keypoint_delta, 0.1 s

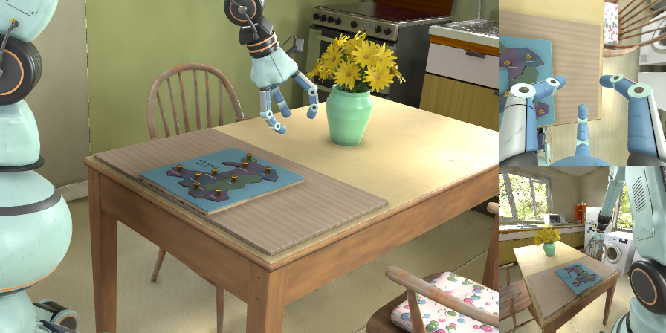R 110 386 1254, 43 90 11, 29 -2 -96, 59, tips 0 -38 146, 33 19 146, -32 18 146. Base. Camera 598, 2 37 93, 100 -6 0

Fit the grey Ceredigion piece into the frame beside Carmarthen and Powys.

done
